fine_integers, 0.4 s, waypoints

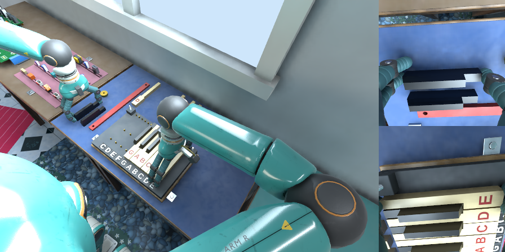R 399 -106 44, -2 0 -100, -100 3 2, 126, tips 0 -83 141, 12 81 142, -12 82 142. L 379 284 17, -1 1 -100, 99 -11 -1, 90, tips 0 57 145, 12 -46 147, -12 -55 146. Base. Camera 188 -275 619, 50 29 -82, 59 -81 7
39882,-10612,4378,21749,-22511,-203,12610,0,-8254,14092,1152,8132,14229,-1151,8201,14178,37947,28443,1651,-23281,-20905,-11,9016,0,5695,14529,1151,-4577,14686,-1152,-5486,14628,0,0,0

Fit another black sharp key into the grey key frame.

39882,-10612,4778,21786,-22566,-294,12610,0,-8574,13889,1151,8461,14048,-1152,8518,13998,38425,26935,4651,-23201,-21035,2,7700,0,5461,14588,1152,-4777,14685,-1151,-4716,14647,-64,41,3
